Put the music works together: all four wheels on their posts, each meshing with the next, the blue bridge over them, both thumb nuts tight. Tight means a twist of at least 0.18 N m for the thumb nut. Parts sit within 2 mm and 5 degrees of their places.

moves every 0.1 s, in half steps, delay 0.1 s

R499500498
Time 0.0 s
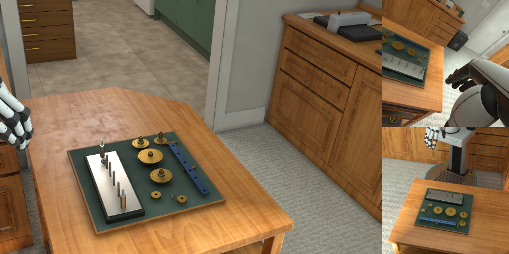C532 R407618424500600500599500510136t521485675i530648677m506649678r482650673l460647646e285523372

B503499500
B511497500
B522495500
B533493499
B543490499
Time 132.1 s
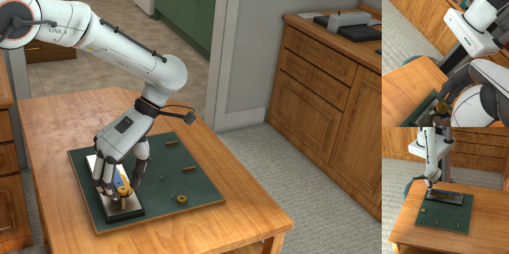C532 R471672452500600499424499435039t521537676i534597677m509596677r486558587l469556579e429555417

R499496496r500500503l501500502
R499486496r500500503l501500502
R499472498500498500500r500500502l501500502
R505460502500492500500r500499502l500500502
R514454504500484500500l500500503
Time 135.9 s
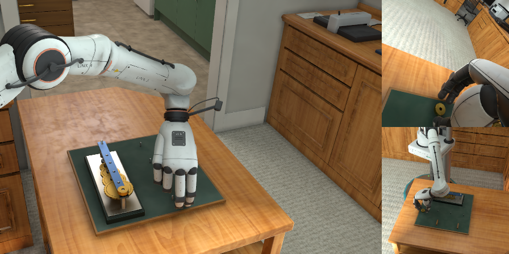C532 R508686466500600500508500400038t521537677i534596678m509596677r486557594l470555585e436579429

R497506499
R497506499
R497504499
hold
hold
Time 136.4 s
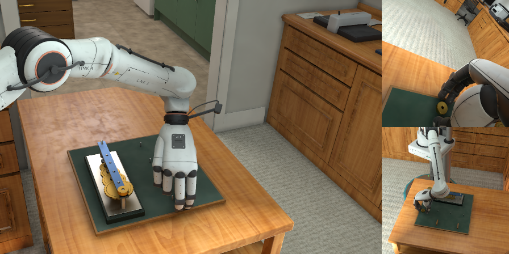C532 R508688466500600500508500400038t521537677i534596678m509596677r486557594l470555585e436580430

Rt501504500i500496500m500499501
Rt501506500i500494500m500496501
Rt500506500i500494500
Rt500505500i500494500m500494500
Rt500505500i500494500m500494500
Rt500505500i500493500m500494500
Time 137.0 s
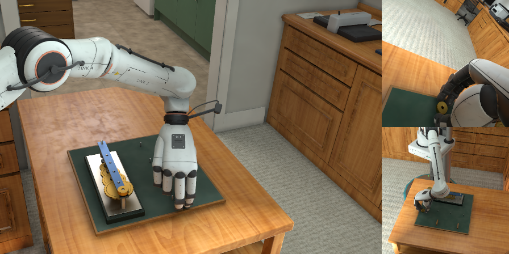C532 R508688466500600500508500400024t521544677i534588679m509590678r486557594l470555585e436580430

Rt500505500i500496500m500494500
Rt500500499i500499499m500497499
Rt501506498i499496498m500497498r500500499l500500499
Rt501511497i499493498m500496498r500500496l500501497
R499498498t501512497l501501496
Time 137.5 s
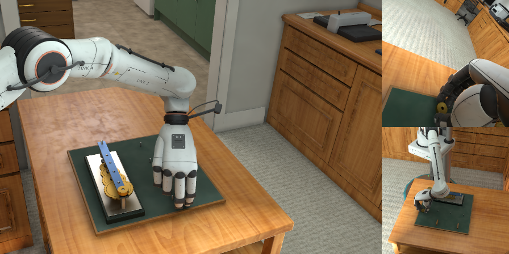C532 R508688466500600500508500400019t521545677i534585678m509586678r486557593l470555584e436580430

Rr500500496l501501496
R499496496m499496498r500500496l501501496
R499486496r500500496
R499470498r500501496l501501497
R497446499502492499500m500495498r500501496l500501497
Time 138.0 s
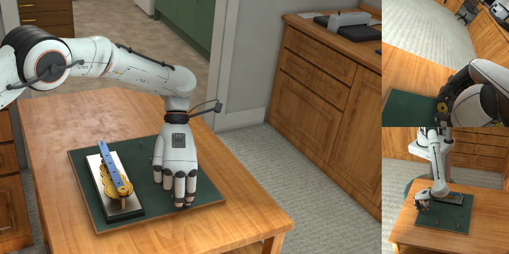C532 R508687466500600500508500400018t521546677i535585679m509586678r486557587l470557578e436579429

R497430499500482500500t502511497i498494498r500501496l500501497
R497422497500474500500r499501496l500501497
R496426499500470500500t502513497i498493498l500501497
R483436506499470498500t502514496i499492497m500494497r499502498
R469452515497472499500r500502498
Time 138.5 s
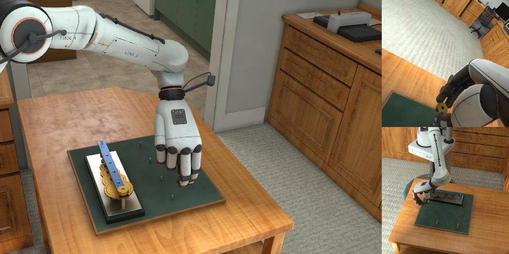C532 R507668466500600501529501404018t521547677i534585679m509586678r486558581l469559573e430564425

R454470526497470499500
R440486535500468500500m500494498r500502499
R433496540500468500500
R433498540500468500500
R435498537500468500500
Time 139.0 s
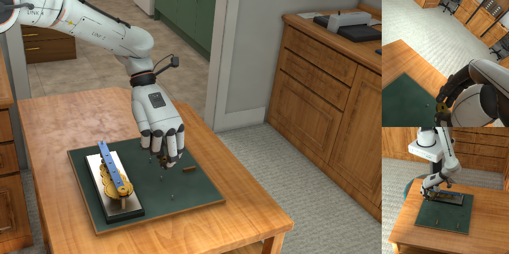C532 R493663475501600500556500417017t521547677i535584678m509586678r486561580l469559573e418553423

R433498538500468500500
R435498539500468500500
R435498539500468500500
R435498537501468502500
R435496537501468502500
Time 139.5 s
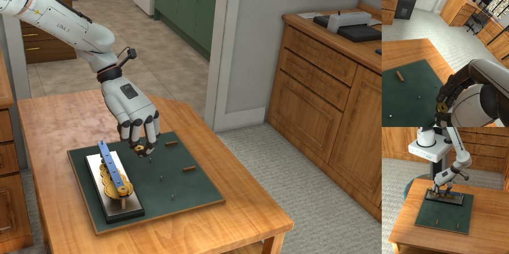C532 R475663487501600499579499439017t521547677i535584678m509586678r486561580l469559573e407546423

R435498539501468502500
R435498539502468499500
R435498539502466499500
R436496537501468502500
R442500535501470502500
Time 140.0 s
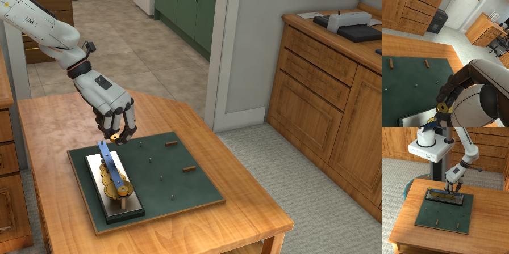C532 R457663498501600500594499467017t521547677i535584678m509586678r486561580l469559573e397542422

R451504530503474501500
R466510518503484501500
R486518507
R496514501
hold
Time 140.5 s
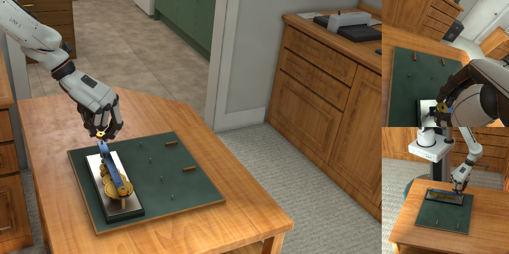C532 R447667504501600500598499482017t521547677i535584678m509586678r486561580l469559573e393541423

Rt503513497
hold
R499500498
R500500500
R500500500
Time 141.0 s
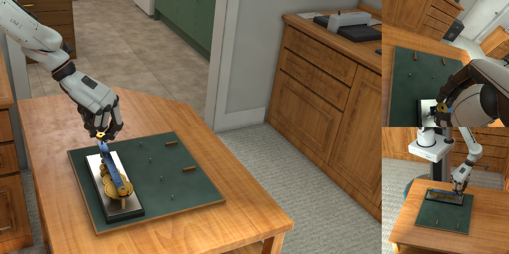C532 R447667504501600500598500482018t522546677i535584678m509586678r486561580l469559573e393542423

R500502500
R499506498
R499508498
R499510498
R499510498
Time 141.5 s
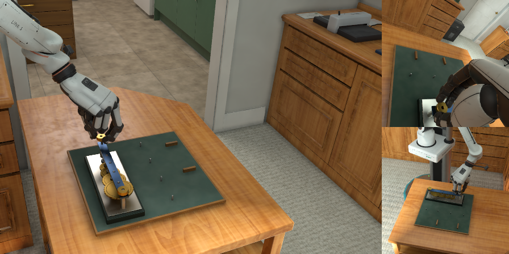C532 R448668505501600500598499482018t522546677i535585678m509586678r486561580l469559573e393542424

R499494498
hold
hold
hold
hold
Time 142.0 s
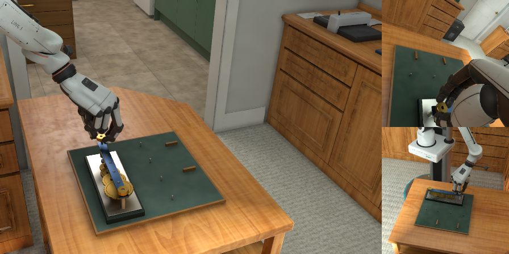C532 R448668505501600500598500482018t522546677i535585678m509586678r486561580l469559573e393542424

hold
R499492498
R499486498
R499488498
hold
hold
